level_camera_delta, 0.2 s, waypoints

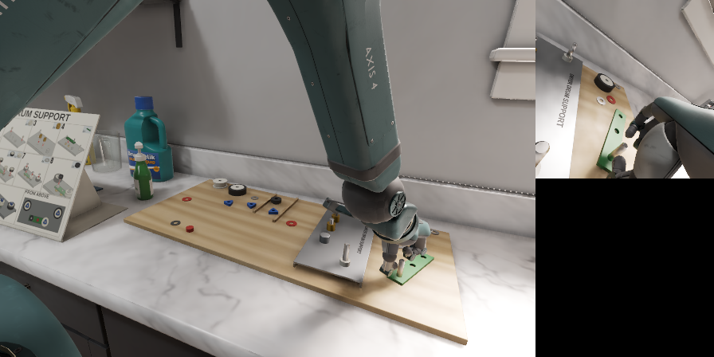R 256 319 441, 14 98 14, 84 -19 51, 18, tips 17 24 106, 17 70 107, 6 43 75. Base. Camera 362, 1 34 94, 100 -3 0

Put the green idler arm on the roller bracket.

R500522500500500500501t500500500i500500500m500500500 B500500500
